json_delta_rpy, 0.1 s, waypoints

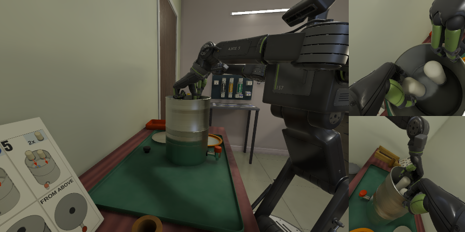R 436 -198 280, 20 17 -97, 73 63 26, 0, tips 14 41 124, 22 53 126, 5 54 125, -10 43 56, -22 42 51. L 542 -104 253, 0 0 -100, -73 68 0, 39, tips 15 -9 124, 15 -84 126, 7 -43 73, -9 -40 64, -21 -39 58. Base. Camera 766 503 359, -28 -93 -23, -96 28 1

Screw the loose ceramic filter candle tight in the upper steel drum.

{"right": {"position": {"x": 0.7, "y": -0.5, "z": -0.7}, "rotation": {"roll": 0.1, "pitch": 0.2, "yaw": -0.8}, "thumb": {"thumb_x": 3.4, "thumb_y": 23.2, "thumb_z": -11.1}, "index": {"index_x": -2.5, "index_y": -16.7, "index_z": -7.8}, "middle": {"middle_x": 0.3, "middle_y": -13.7, "middle_z": -8.0}, "ring": {"ring_x": -0.3, "ring_y": -0.5, "ring_z": -0.3}, "little": {"little_x": 0.4, "little_y": 0.0, "little_z": -0.1}}, "left": {"position": {"x": 0.0, "y": -1.0, "z": 0.6}, "rotation": {"roll": -0.1, "pitch": 0.2, "yaw": 35.3}, "thumb": {"thumb_x": -0.1, "thumb_y": -0.3, "thumb_z": 0.0}, "index": {"index_x": 0.0, "index_y": -0.7, "index_z": 0.0}, "middle": {"middle_x": 0.0, "middle_y": -0.1, "middle_z": -0.2}, "ring": {"ring_x": -1.0, "ring_y": 0.0, "ring_z": 1.7}, "little": {"little_x": 0.0, "little_y": -0.1, "little_z": 0.9}}, "base": {"forward": 0.2, "left": 0.3, "turn_left": 0.0}}
